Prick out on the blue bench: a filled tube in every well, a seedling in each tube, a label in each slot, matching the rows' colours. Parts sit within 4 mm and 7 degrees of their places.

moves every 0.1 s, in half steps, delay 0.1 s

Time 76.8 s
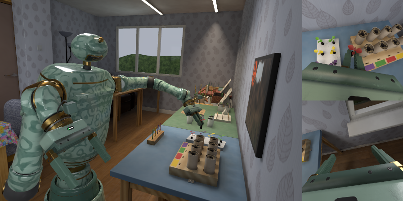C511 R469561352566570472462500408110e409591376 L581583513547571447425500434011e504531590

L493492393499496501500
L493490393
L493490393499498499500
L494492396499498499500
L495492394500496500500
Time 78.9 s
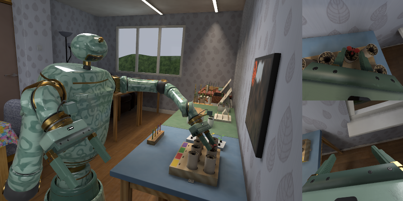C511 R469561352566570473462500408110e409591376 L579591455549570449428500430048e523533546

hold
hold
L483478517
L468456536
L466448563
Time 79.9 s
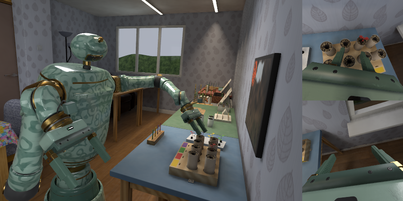C511 R468561352566570473462500408110e409591377 L572581479550570449428500430048e516527571

L522530608
L522530608500500500500
L524530609e459508552
Re499500499 L524530609
L522532608
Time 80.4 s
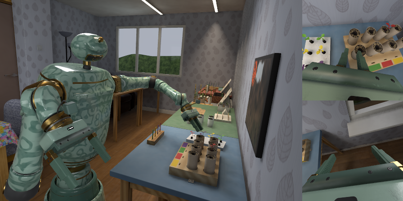C511 R469561352566570473462500408110e409591377 L578589508550571449429500430026e505531588

L522532608
L524528606501500499500
L522530608
L522530605
L523532598
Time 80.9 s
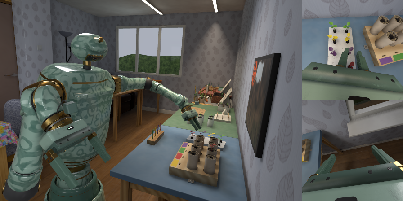C511 R468561352566570473462500408110e408591376 L584597537550571450429500430026e497535597

L526538561e512512489
L529544518
L533544487
L529542473
L517526481
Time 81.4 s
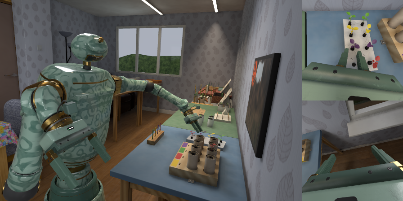C511 R469561352566570473462500408110e408591376 L591608550550571449429500430026e500540593

hold
L499498499
hold
hold
L500500500
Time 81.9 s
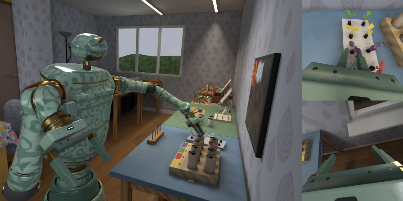C511 R469561352566570472462500408110e408591376 L594611547550571450429500430026e503542590

L503502497
L509508490
L511510488
hold
hold
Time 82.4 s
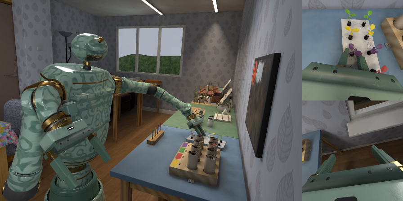C511 R469561352566570473462500408110e408591376 L596613545550571450429500430026e505544588

L499498501500498500484
hold
hold
hold
L499494501
L500472500
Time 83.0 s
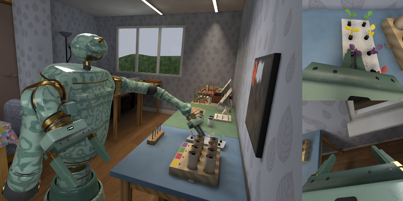C511 R469561352566570473462500408110e408591376 L595613545550571450429500429011e504543588

L500448494
L497426479
L497412458
L496420432
L495438412e517460481
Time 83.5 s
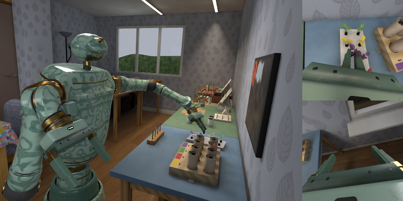C511 R469561352566570472462500408110e408591376 L595598541550571450429500429011e503536591

L494454401500502500500e525462469
L494464396
L493474393
L495478391
L493480390
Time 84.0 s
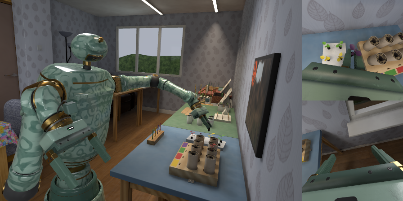C511 R469561352566570472462500408110e408591376 L594586514550571450429501430010e510527582

L494484396e533468430
L493498417e526480440
L497510444e517496456
L497514473
hold
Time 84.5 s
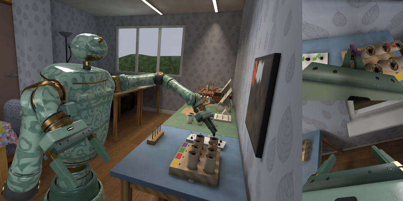C511 R469561352566570473462500408110e408591376 L593585490550571450429500430010e518522566

hold
hold
L500518500
L500534500
L500528503
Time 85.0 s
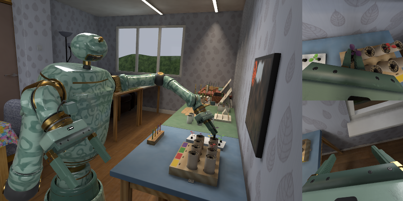C511 R468561352566570473462500408110e408591377 L593587489550571450429500430010e518523565

L500510503500500500537
hold
hold
hold
hold
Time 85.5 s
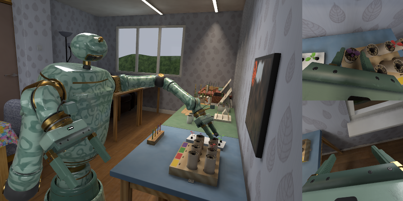C511 R468561352566570472462500408110e408591377 L593591489550571450429500430047e519525564

hold
L485478514
L472460531e479490551
L469456556500498500500
L478470574500496500500
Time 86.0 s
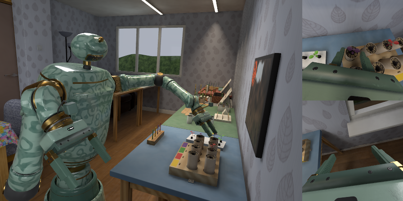C511 R469561352566570473462500408110e408591376 L589586494550571450429501430047e515523573

L495498587500496500500
L514526595500496500500
L526540598500496500500
L527542599500494500478
L527542596500494500500
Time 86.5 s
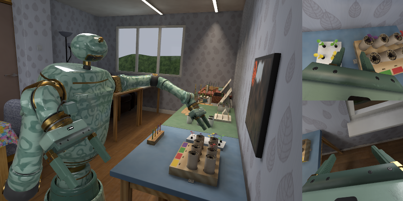C511 R469561352566570473462500408110e408591376 L590588515552571452431501427047e508527584

L527544596500494500500
L528546595500494500500
L529544585500496500500e500530500
L532546552500496500500
L535546512
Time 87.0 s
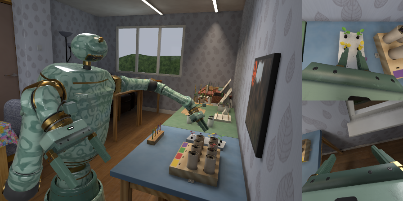C511 R469561352566570473462500408110e408591376 L598601541553571454435500424025e505536588

L535548485
L530542476
L517524483
L507506493
hold
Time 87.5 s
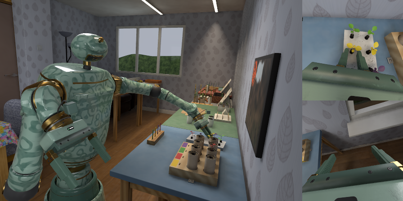C511 R469561352566570473462500408110e408591376 L606611540554571455436500423025e511545578

hold
L505504494
L511510491
L508508494500500500484
hold
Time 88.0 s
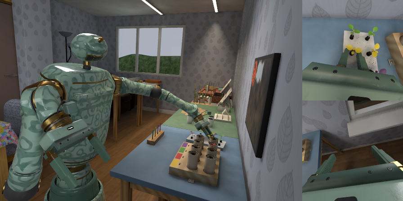C511 R468561352566570472462500408110e408591376 L608613538554571455436500423025e512547576

hold
hold
L500486500
L500460500
L497432495
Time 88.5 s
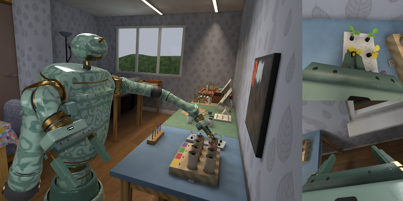C511 R469561352566570473462500408110e408591376 L608611538554571455436500423010e512546576

L492408482500498500500e496434523
L486402464
L478408443500498500500
L471424427500498500500
L468436416500496500500
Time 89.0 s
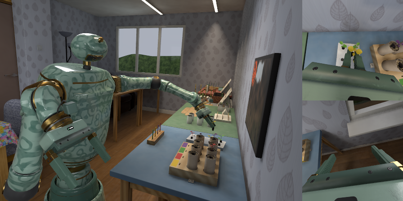C511 R469561352566570472462500408110e408591376 L604588528555571456437500422010e511531581

L467450407
L464460402
L463468400500498500500e515470465
L463474397e519488461
L463480397497498500500
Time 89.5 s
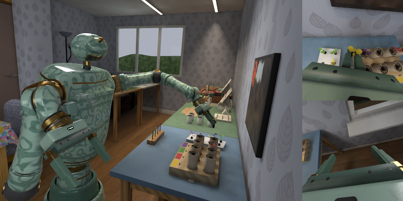C511 R469561352566570472462500408110e408591376 L594576500556571458439501421010e514519572

L463484397497498500500
L461486396499498501500
L460486395500496500500
L460488395e517480424
L461488396e513480418
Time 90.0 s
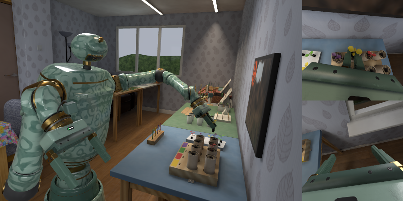C511 R469561352566570472462500408110e408591376 L585573474557571459441501419010e519516560

L461492396499498501500e510488416
L461500396e506492412
L463514400500498500500
L466534406499498499500
L471554427499498499500
